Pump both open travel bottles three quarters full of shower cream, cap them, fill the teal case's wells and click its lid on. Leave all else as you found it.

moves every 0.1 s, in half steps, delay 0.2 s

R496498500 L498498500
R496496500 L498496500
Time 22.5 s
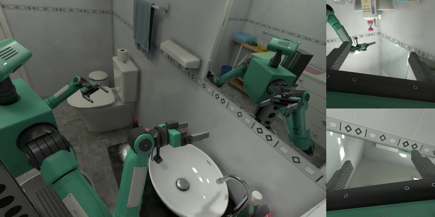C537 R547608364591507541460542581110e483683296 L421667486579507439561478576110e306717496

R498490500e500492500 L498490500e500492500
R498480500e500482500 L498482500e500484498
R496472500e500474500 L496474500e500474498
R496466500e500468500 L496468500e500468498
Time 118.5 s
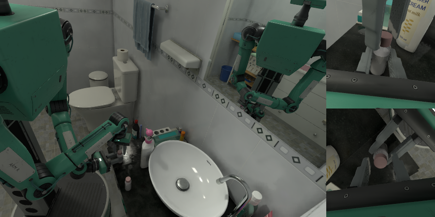C537 R467697399499600493400500507040e408659334 L470702401581516557558499418028e376658441

hold
R500478498500500498500
R505456493503498494500
R518444480506496485500e509502471
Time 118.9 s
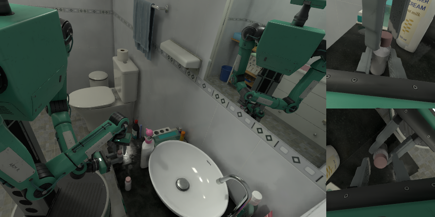C537 R467697399500600493400500507040e408659334 L470702401581516557558499418028e376658441

R533444462509492475500e510502445
R549452439509492471500e511500427
R561464425509492473500e510498417 L498496500
R568472413507492473500e510494411 L500480500
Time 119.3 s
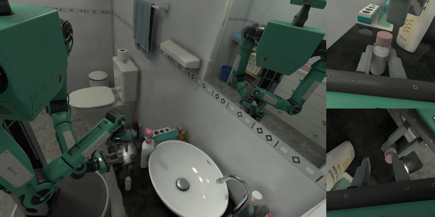C537 R472686394513599498401513503040e409659329 L470702401581516557558499418028e376658441

R569474411505492474500e508490410 L502462502
R569476407503494474500e506486410 L509452511500502500500
R569478407503494474500e506482412 L518452522500508500500
R569480407501494474500e504478414 L538458541500522498500
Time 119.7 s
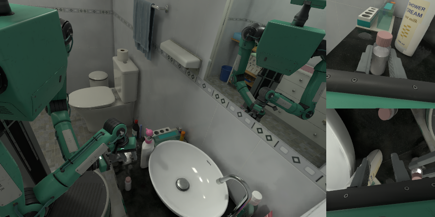C537 R487680376531595504405531499040e411658311 L470697401581517557557499418028e375658442

R569480407499494476500e504474416 L554462557500536498500
R569480407497492475500 L566466570500548498500
R567480407495492475500 L570466573500554500500
R565480407495494477500e502468428 L570468575500554500500
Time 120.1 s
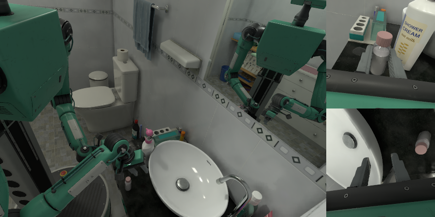C537 R502676356547588507412547495040e412653293 L479689410590516541542499409028e375658457

R561482410492494481500e506466434 L570472573498554500500
R547484427492496485500e506472450 L570478575498550498500
R532490449495498489500 L570484577500544500500
R515494476 L565490578500534500500
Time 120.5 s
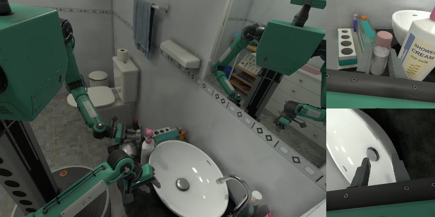C537 R515672337559580505420559488040e413647278 L494683425599516504504499400028e382651490

R503496490 L562498574500524500500
L551514564500514500500e537468543
L540526553500506500500e530484520
L524534533
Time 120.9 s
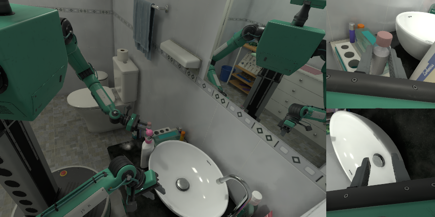C537 R518671333562579505423562487040e413644273 L508682440597516482482499402028e392639511

L510532517500500500500
L502520504
hold
hold
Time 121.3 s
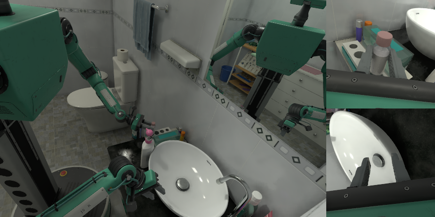C537 R518671333562579505422562487040e412644273 L512689447597516480480499402028e397637513

hold
hold
hold
L494502499
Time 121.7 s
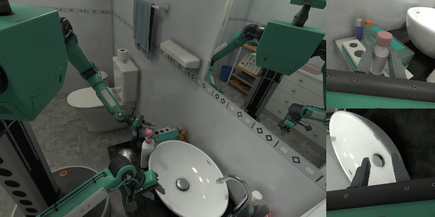C537 R518671333562579505422562487040e412644273 L512689447597516480480499402028e397637512

L490504499
L488504499
L490504499
L492506501
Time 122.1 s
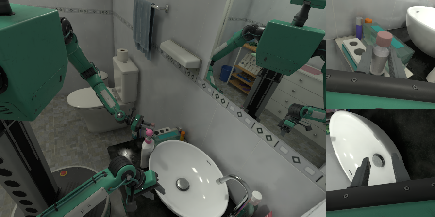C537 R518671333562579505422562487040e412644273 L511690447597516480480499402028e397637512

L496508500
L498508500
L498510500
L498510502
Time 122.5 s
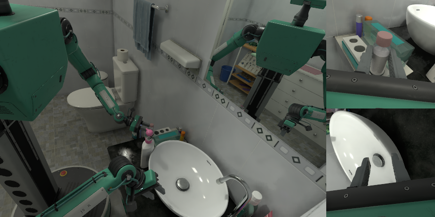C537 R518671333562579505422562487040e413644273 L510692446597516480480499402028e396638512

L498508500
L498510500
L498512500
L498510500
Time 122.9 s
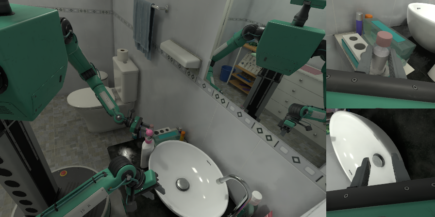C537 R518671333562579505422562487040e413644273 L510694446597516480480499402028e396638511

L498508500
L498508500
L498510500
L498510500
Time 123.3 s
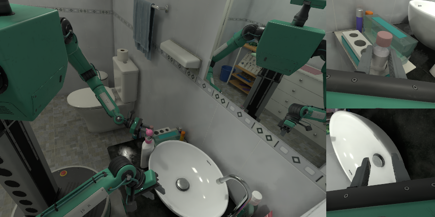C537 R518671333562579505422562487040e413644273 L510697447597516480480499402028e397639510

L498510500
L498510500
L498508500500500500512
L498504500
